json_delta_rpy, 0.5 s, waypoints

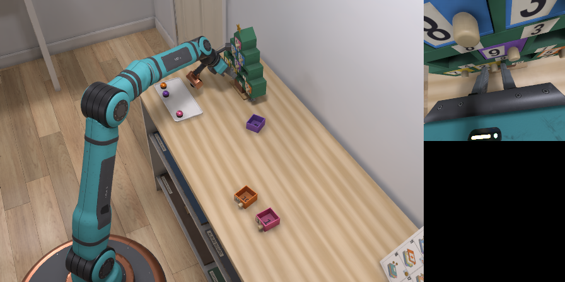R 944 202 88, 63 -19 -75, -30 -96 -1, 27. Base. Camera -168 -967 1322, 45 54 -71, 74 -67 -3

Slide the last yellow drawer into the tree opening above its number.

{"arm": {"position": {"x": -32.4, "y": 16.3, "z": 1.5}, "rotation": {"roll": 0.5, "pitch": 1.4, "yaw": -3.0}}, "base": {"forward": 0.1, "left": 0.0, "turn_left": 0.0}}
